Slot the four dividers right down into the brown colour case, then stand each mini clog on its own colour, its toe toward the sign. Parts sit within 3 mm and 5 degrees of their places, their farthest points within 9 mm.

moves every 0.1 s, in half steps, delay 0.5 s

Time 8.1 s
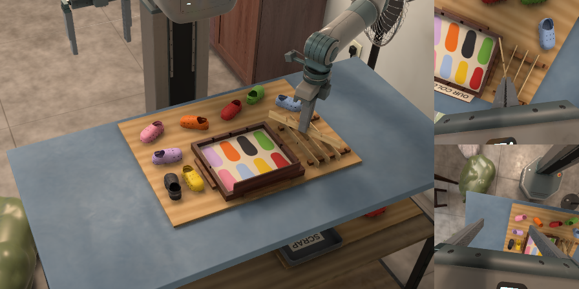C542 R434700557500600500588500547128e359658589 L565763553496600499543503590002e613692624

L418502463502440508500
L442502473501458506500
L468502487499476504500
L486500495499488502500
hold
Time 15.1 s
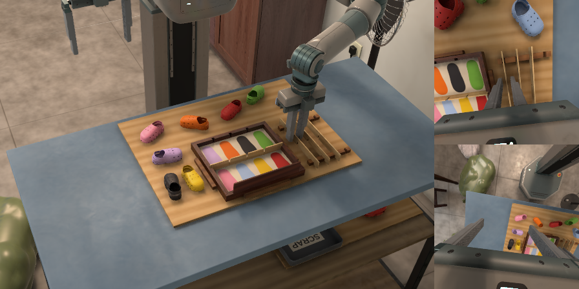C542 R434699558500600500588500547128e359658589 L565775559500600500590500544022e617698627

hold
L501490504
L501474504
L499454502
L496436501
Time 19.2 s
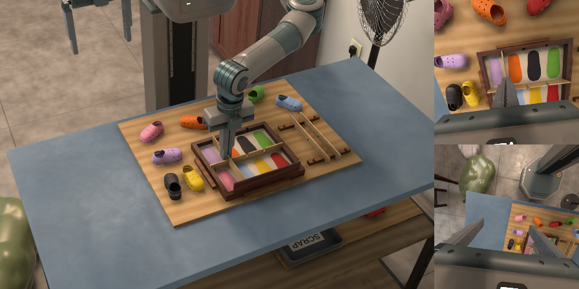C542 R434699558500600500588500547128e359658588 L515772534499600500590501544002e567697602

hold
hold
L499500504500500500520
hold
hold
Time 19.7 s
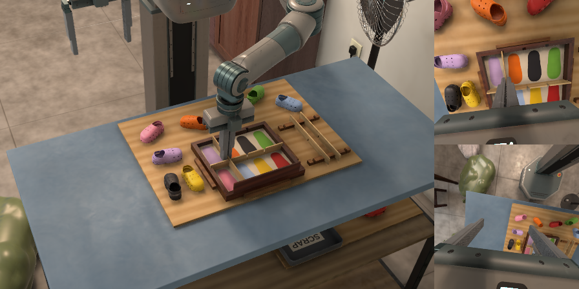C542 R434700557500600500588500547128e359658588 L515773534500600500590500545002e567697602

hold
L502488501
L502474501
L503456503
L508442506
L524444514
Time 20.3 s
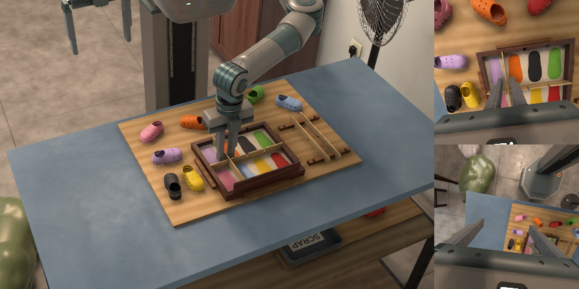C542 R434699558500600500588500547128e359658588 L515773535500600500590500545022e567697602

L552460528
L581478542
L600492553
L609496557
L612498560
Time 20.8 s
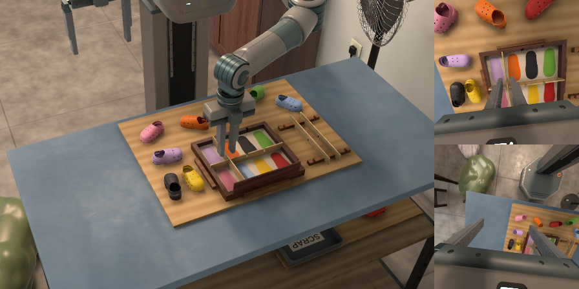C542 R434699558500600500588500547128e359658588 L516765535500600500590500544022e569692603

L612498560
L612498560
L612498560
L614500558
L609504557
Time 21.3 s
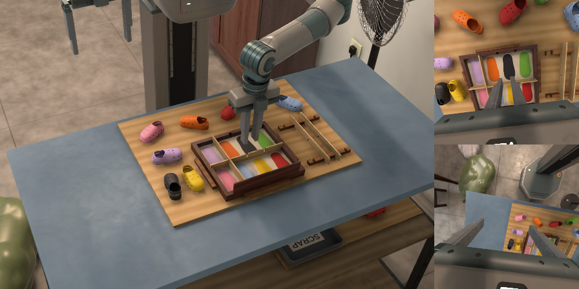C542 R434699558500600500588500547128e359658588 L536762545500600499590501545022e591690610

L602512555
L586520546
L565524535
L541522523
L522516513
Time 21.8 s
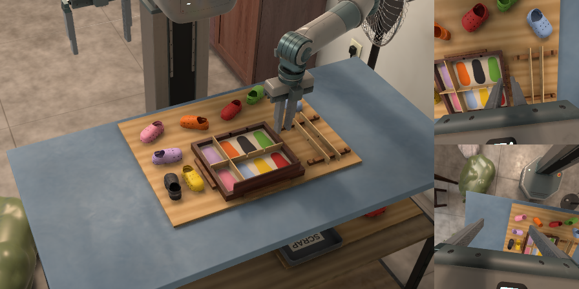C542 R434699558500600500588500547128e359658589 L560763557500600500590501545022e613690624

L508508506500500498500
L503502503
hold
hold
L502510501
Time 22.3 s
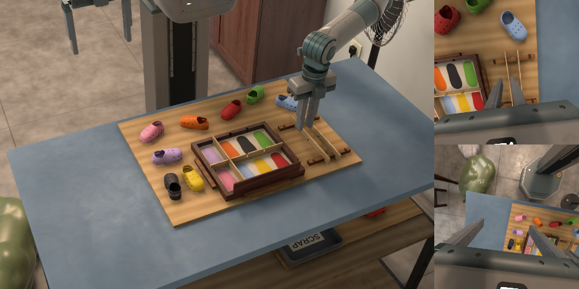C542 R434699558500600500588500547128e359658589 L573767563499600500590500544022e622693633

L504522501
L504532501
L502532501
L501526504
L501516504
L500508502
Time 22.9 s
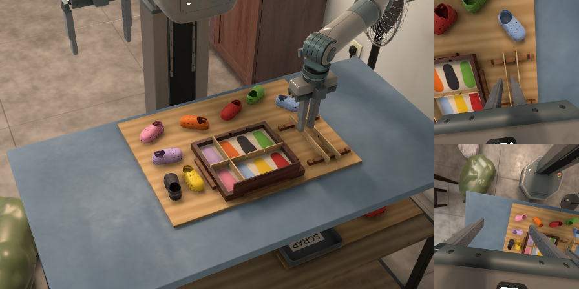C542 R434699558500600500588500547128e359658589 L573768563500600500590500544022e623694633

L500502502
hold
L500498502500500500478
hold
hold
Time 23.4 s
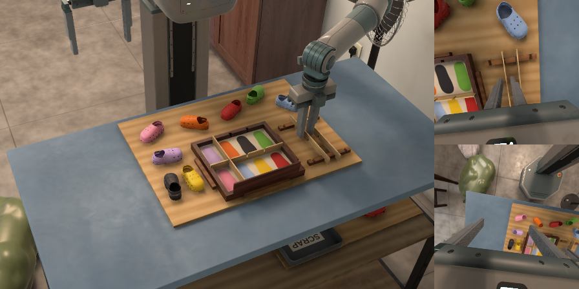C542 R434699558500600500588500547128e359658589 L574774563500600500590500544022e622697633

hold
L501496504
L501482504
L500464502
L498444500
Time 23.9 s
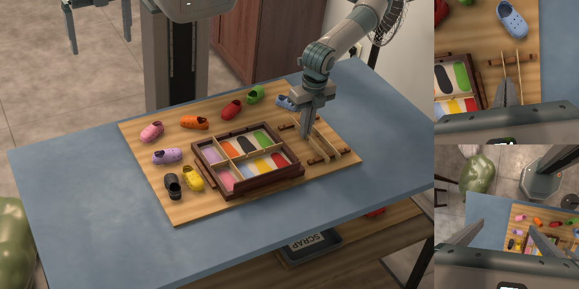C542 R434699558500600500588500547128e359658589 L574775563500600500590500544002e622697633

L492432500
L467444494502500501500
L442462484503500503500e459478461
L415482474505500503500
L397492466505500503500
L389496460505500503500
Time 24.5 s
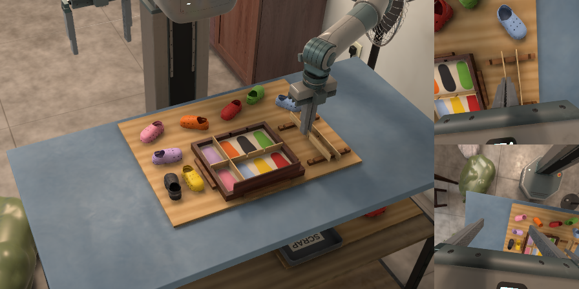C542 R434699558500600500588500547128e359658589 L574769563500600500590500544002e622693633

L385498455505500505500
L388498450505500505500
L392498447505500505500
L399500445505500503500
L411500448505500503500
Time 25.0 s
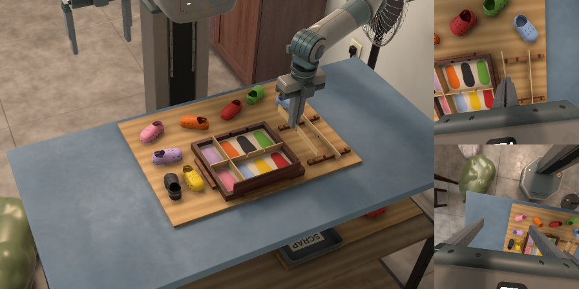C542 R434700557500600500588500547128e359658589 L558762558499600503590500545002e610690622

L432502457
L453500471
L475500484
L488498495
hold
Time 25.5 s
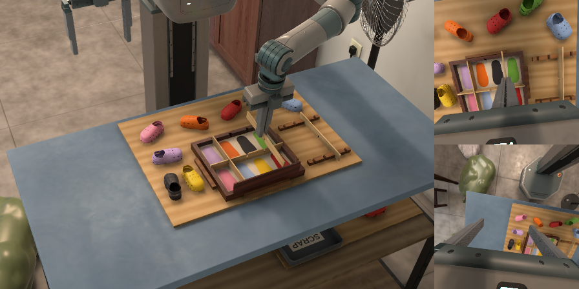C542 R434699557500600500588500547128e359658588 L536763547496600508590500545002e587692609

hold
hold
L502506501502502500500
L504512499
L504518499
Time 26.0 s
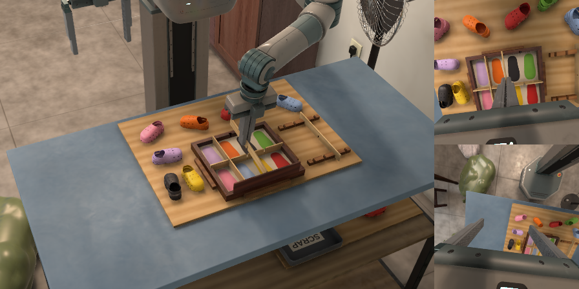C542 R434699558500600500588500547128e359658588 L527763541495599509590500545002e579692606

L504514499
L502510500
L502506500
L500510502493500498500
L500518502489500497500
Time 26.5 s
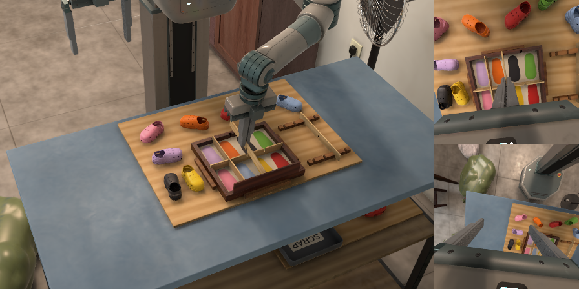C542 R434699558500600500588500547128e359658589 L528765541496599510590499544002e578693605

L501526504486500495500
L501528504488500495500
L499532504491500496500
L499534504
L501532504
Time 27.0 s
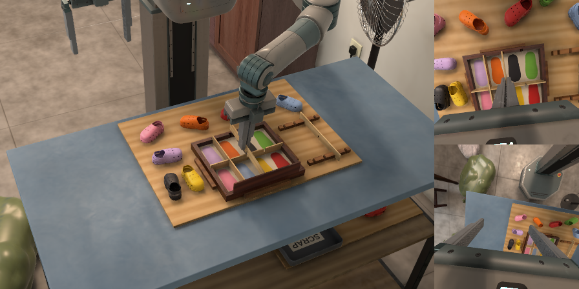C542 R434699558500600500588500547128e359658588 L528767540497600507590500544002e579694606

L501524504
L501512504
L501506504
L501504504
hold
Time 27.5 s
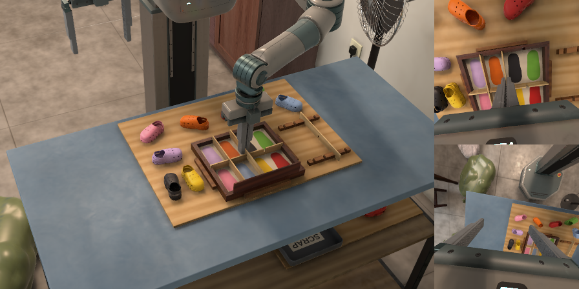C542 R434699558500600500588500547128e359658588 L528772540500600500590500544002e581696606

hold
L501510504
L501516504
L501520504
L501524504
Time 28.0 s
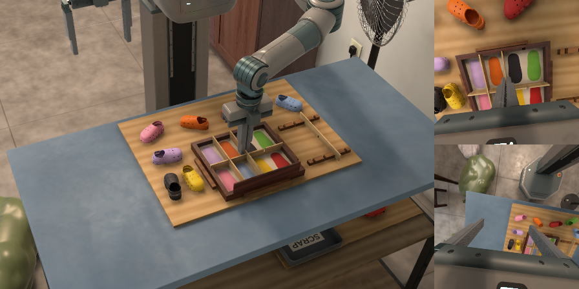C542 R434699558500600500588500547128e359658588 L528772540500600501590500544002e581696606

hold
hold
L501508504
L501500504
L501498504
hold
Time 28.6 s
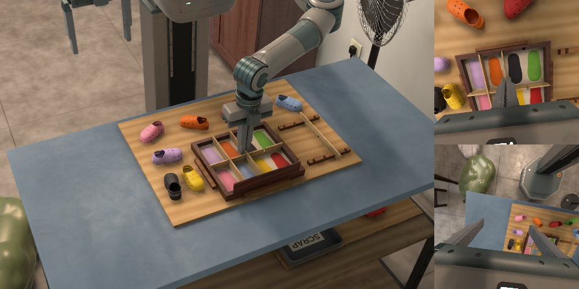C542 R434699558500600500588500547128e359658588 L528773540500600500590500544002e581697606

hold
L501498504500500500520
hold
hold
hold
L500494502
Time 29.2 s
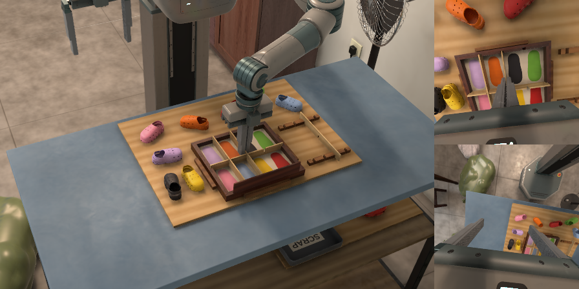C542 R434700557500600500588500547128e359658588 L528773540500600500590500544002e581696606

L500482502
L501466504
L506450507
L515442511
L541452523
L571468538
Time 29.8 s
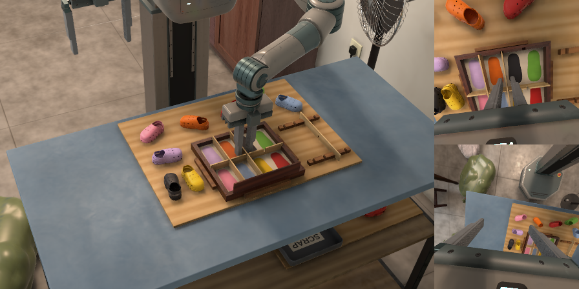C542 R434699558500600500588500547128e359658588 L528772540500600501590500544022e581696606

L600486553
L617494561500500500500
L623498564
L624498566
L624500566
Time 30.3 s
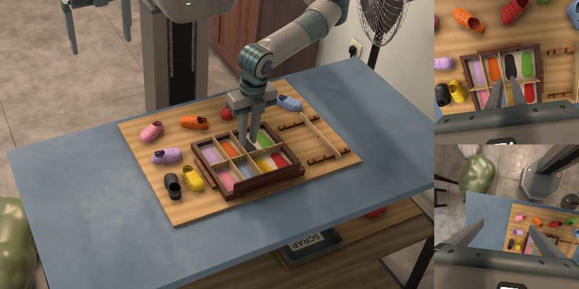C542 R434699558500600500588500547128e359658588 L533763543500600500590500544022e588690609

L624500566e594494577
L619508563
L607516557
L584522545
L558524533
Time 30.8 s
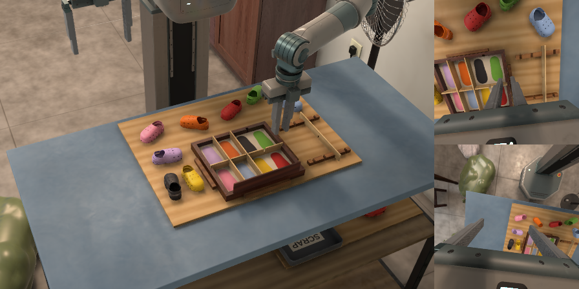C542 R434699558500600500588500547128e359658589 L559762556500600500590500544022e612690623

L532520519
L515512509
L505504505
L503500503
hold
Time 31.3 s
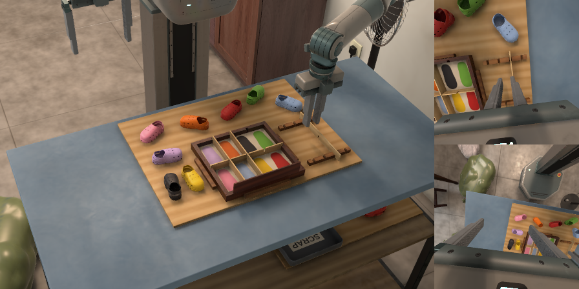C542 R434699558500600500588500547128e359659589 L579766567500600500590500544022e627691637

hold
hold
hold
L502510501
L504524501
L504534501
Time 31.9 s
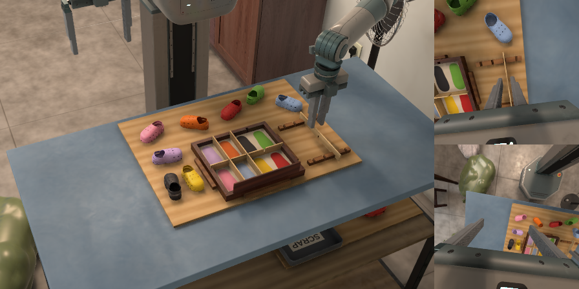C542 R434699558500600500588500547128e359659589 L581768567500600500590500544022e628692638

L502534501498500500500
L500526502
L500516502
hold
L500502502500500500478
hold
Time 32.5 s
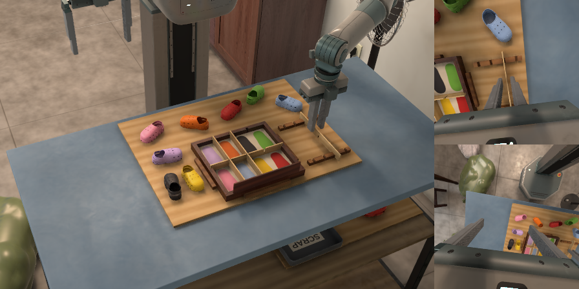C542 R434699558500600500588500547128e359659589 L582772567500600500590500544022e628694638

hold
hold
R501498504500500500460 L501496504
R505502505500504500460 L501482504
R512508505500510500460e508502490 L500464502
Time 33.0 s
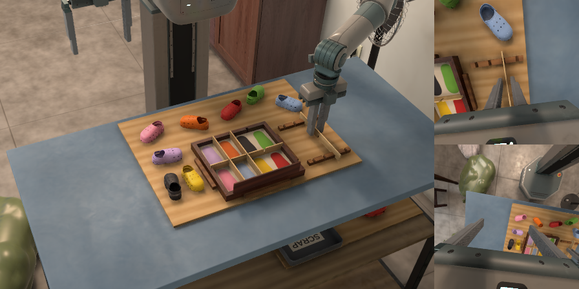C542 R434699558500600500588500547128e359659589 L582775567500600500590500544002e628696638

R522528507500524500460e512512481 L498444500
R535548510500538500462e517522469 L491432498
R544572512500550500500e518528465 L465442492502500501500
R550588512500556500500e520524464 L434462484505500503500
R550600512500558500500e521516468 L401482469507500502500
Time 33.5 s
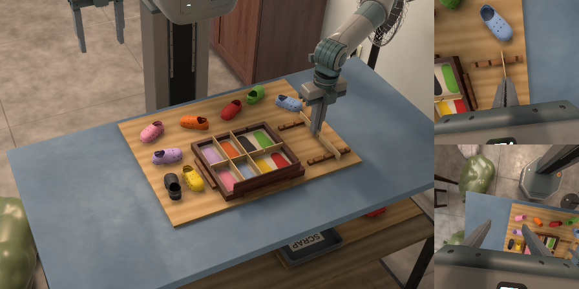C542 R434700558500600500589500545084e360659588 L582772567500600500590500544002e628695639

R552606512500558498500e527510468 L383492460507500502500
R550612512500558498500e529514466 L374496449507500504500
R553618513500558498500e535520458 L375498445507500504500
R553622513500558498500e544526452 L384500441507500504500
R553626513498558499500e546534447 L397500442505500505500
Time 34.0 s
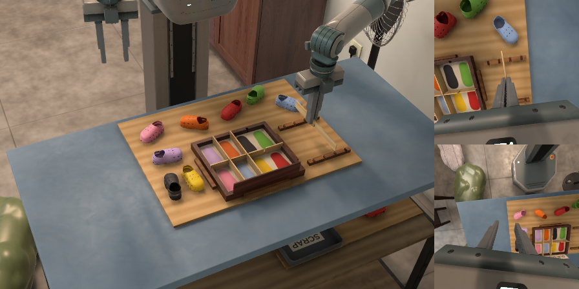C542 R443715559499600500599501513046e363663582 L573763564499600502590500544002e622689633

R553628513498556499500 L420502452503500503500
R551626514500554498500 L444500467502500501500
R545612513500548498500 L469500483500500502500
R536592512500540498500 L486500493
R525562508500528498500e532534473
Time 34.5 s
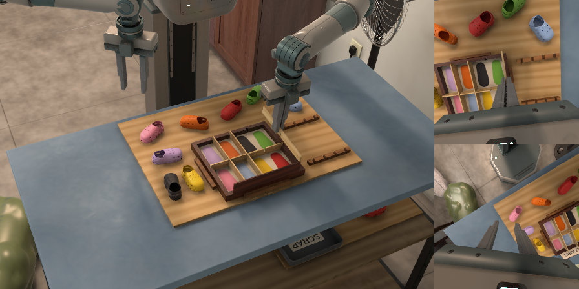C542 R454741561499600500595501470046e371667573 L547763552496600509590500544002e600690615

R516536504500516498500e515532484
R507516502
hold
hold
hold
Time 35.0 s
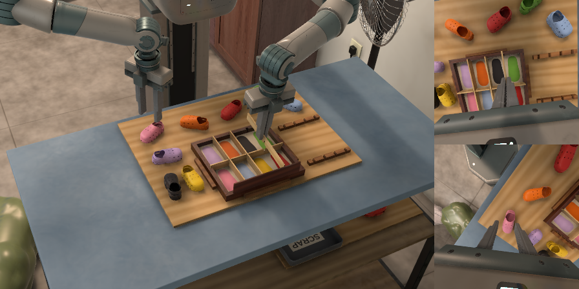C542 R463763563500600500581501441046e381673563 L540763547495599510590500544002e592691611

hold
hold
R501496504
hold
hold
hold
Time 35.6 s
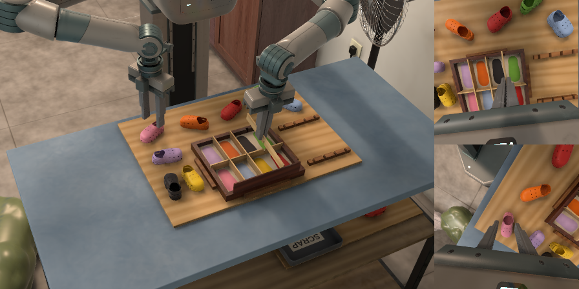C542 R463766563500600500579500438046e381676563 L540763547495599510590500544002e592691611

R503508503 L502504500
R505520503 L503512497
R505528503 L503516497
R502528501498500500500 L504516499
R502522501
R501514504 L502506501
L502510501495500495500
L500518502488500495500
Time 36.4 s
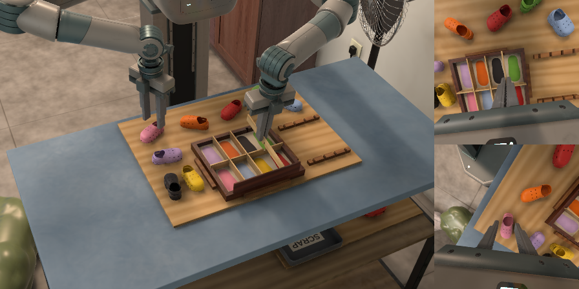C542 R464768563500600500579500438046e382677562 L540765547495599510590500544002e592692611

L500526502486500493500
L501528504486500495500
L501532504491500496500
L501534504
L501530504
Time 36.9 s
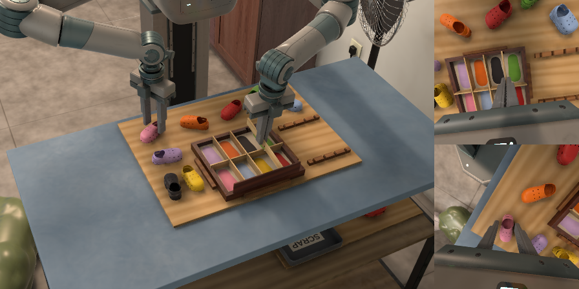C542 R464771563500600499579500438046e383679561 L540767546497600506590500544002e592693611

L501522504
L501510504
L501504504
hold
hold
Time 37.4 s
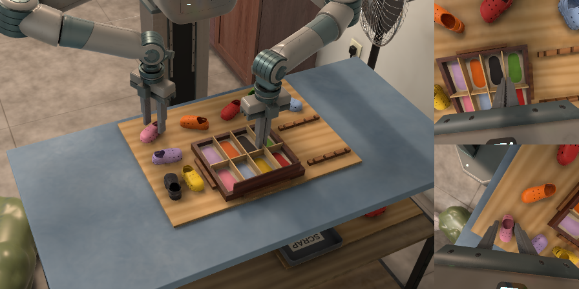C542 R464772563500600499579500438046e383679561 L540772546500600499590500544002e594695612

R500498502
hold
hold
L501510504
L501516504
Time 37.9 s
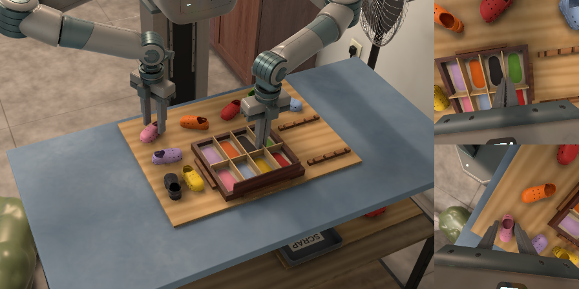C542 R464772563500600499579500438046e383679561 L540772546500600500590500544002e594695612

L501520504
L501524504
hold
L501518504
L501508504
L501500504
L501498504
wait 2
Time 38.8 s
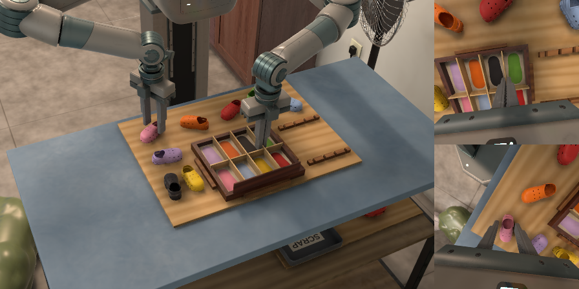C542 R464772563500600499579500438046e383679561 L540773546500600500590500544002e594695612

R501496504500500500483 L501498504500500500520
hold
hold
hold
R500496502 L500496502
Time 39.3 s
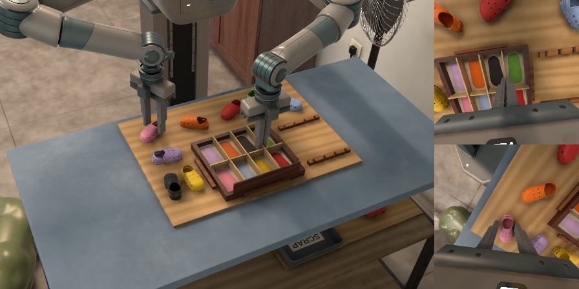C542 R464772563500600500579500438046e383679561 L540773546500600500590500544002e594695612

R500482502 L500482502
R500462502 L500466502500500500524
R502432501 L502448508500498500500
R509412496500496500500e500460508 L507442519500494500500
R528416479500484502500e523456494 L518452547500486500500
R552432460500468502500e550456479 L529470575500476500500
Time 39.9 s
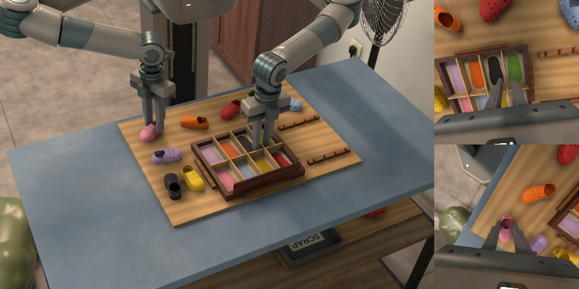C542 R464771563500600500579500438033e383678561 L540773547500600500590500544022e595695612

R577460437500454502500e581464463 L544486600500466500500
R594480423500444500500 L550496617500460500500
R602492414500438498500 L553498627500458502500
R604498412498436499500 L551498629502456501500e591492576
R603498410498434499500 L551498629502456501500e581492575
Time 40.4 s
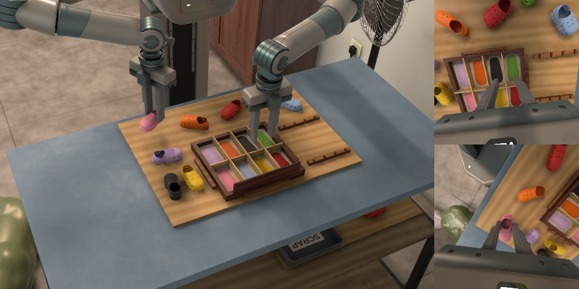C542 R466757561500600500582500442033e385671561 L542763551500600500587500549046e600689615

R606498411498434499500 L551500629502456500500
R605500410498434499500e616506469 L550506624502458500500
R604500412498436499500 L545512612502462500500
R598504415498440499500 L535514588502470501500
R588508424498446499500 L524516564502480501500
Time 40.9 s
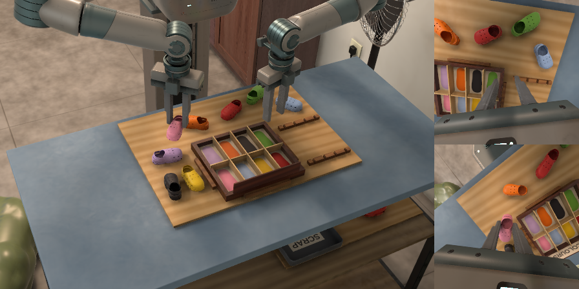C542 R486754544500600501598501481033e406668552 L552762575500600499570501572046e620687630

R569512439498456499500 L514512538502488500500
R547512457498468499500
R527508475 L500502508
hold
R501500498498498500500
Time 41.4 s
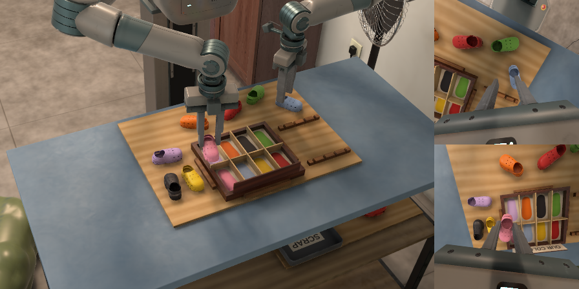C542 R508754525500600501596500527033e429670547 L561764597500600499548501588046e632688645

hold
hold
hold
hold
hold
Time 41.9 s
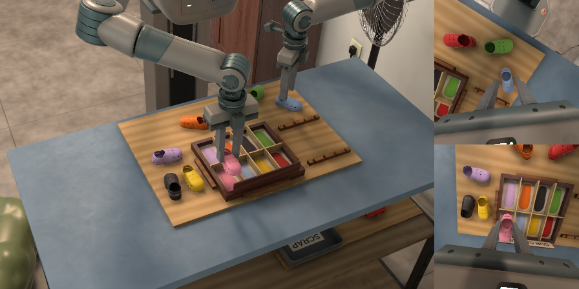C542 R516756518500600500590500544033e437673546 L562766601501600500545500589046e633688646

R499498502
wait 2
R499520502 L500508502
R499540502 L502520501
R499556502500502500500 L502528501
R500556502 L502530500500500502500
R500544502 L500524500
R500528502500500498500e510512498 L499516502
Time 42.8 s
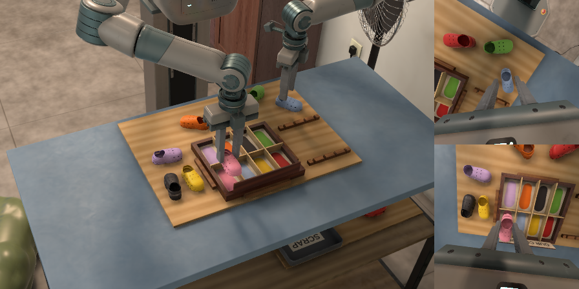C542 R516757518500600500590500544033e437673546 L562766601501600500545500589046e633689646

Re506506499
R499502502
R499500502
hold
hold
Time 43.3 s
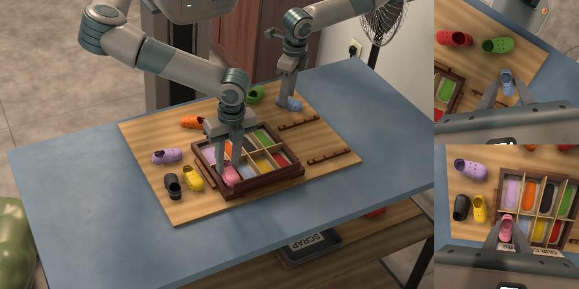C542 R516767518500600500590500543033e438679545 L563771600500600500545500589046e634692646

hold
R499498502500500500513 L500498502500500500483
hold
hold
hold
R500492502 L500490502
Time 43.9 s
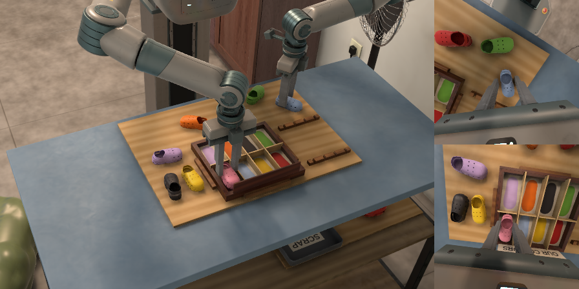C542 R516768518500600500590500543033e437679545 L563772600500600500545500589046e634693646

R499480502 L499474502500500500496
R489470499500502500500 L498446500
R471464493500504500500 L498418499
R446470483500508500500 L491410482500506500500e486442487
R419482473500510500500 L478422454500512500500
R399492466500514500500 L462446423500520500500
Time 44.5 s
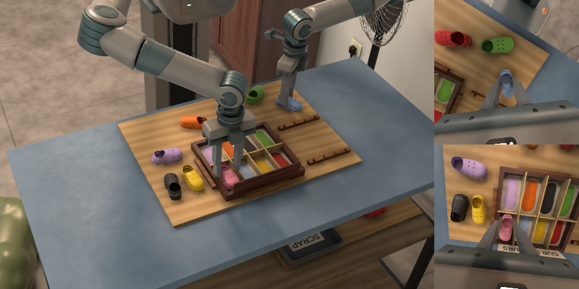C542 R516768518500600500590500543046e437678545 L563771600500600500545500589033e634692646

R387498462500514500500 L449470395500526498500
R389502462500514500500e423502513 L442486378498530499500
R394506465500514502500 L441496373498530499500
R413510473500512502500 L442498370498532500500
R435512479500510502500 L442500370498532500500
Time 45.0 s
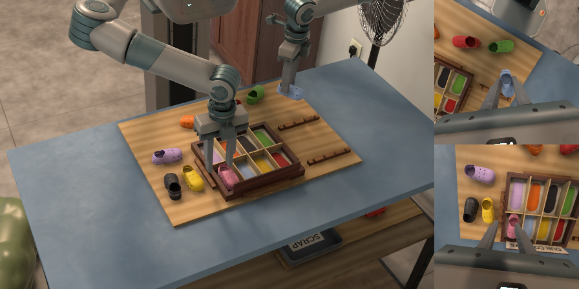C542 R507762514500600500592500539046e427677546 L561756596500600500548500588033e630682642

R460512487 L442500370496532501500
R478508495 L441500371496532499500
L442498370496532499500
R499500502498500500500 L442498370496532499500
L443502374496532501500
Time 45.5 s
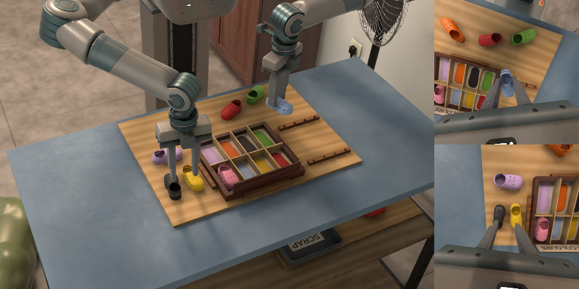C542 R485764507500600500595499530046e412678549 L549754570500600501566499575033e611683623

L447506381496530501500
R501496504 L457510402498524499500
L467512428498518499500
L480512455496512499500
L492508477496506499500
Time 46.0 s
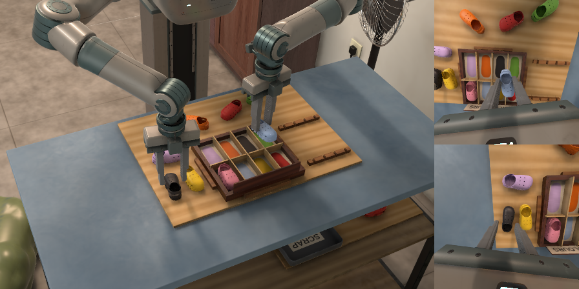C542 R481766505500600500596500528046e410678549 L537754542500600501582499558033e586685608

hold
L502500500
R500498502
hold
hold
